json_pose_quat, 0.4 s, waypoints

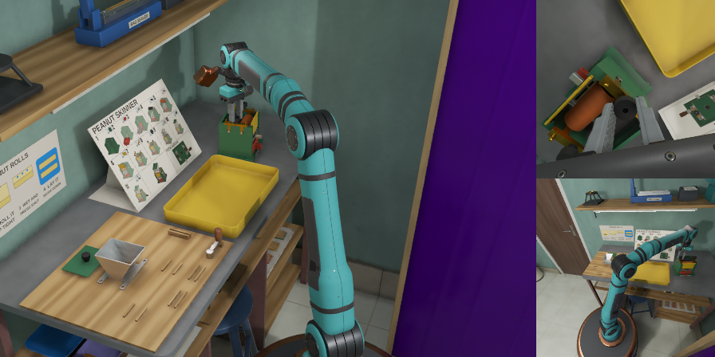R 744 344 169, 0 0 -100, -77 64 0, 27. Base. Camera -1182 163 1146, 84 3 -54, 5 -100 2
{"arm": {"position": [0.744, 0.344, 0.169], "rotation": [0.002, 0.422, -0.906, -0.001], "gripper": 0.027}, "base": [0.000, 0.000, 0.000]}

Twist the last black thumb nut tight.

{"arm": {"position": [0.744, 0.345, 0.169], "rotation": [0.001, -0.105, -0.994, -0.001], "gripper": 0.000}}
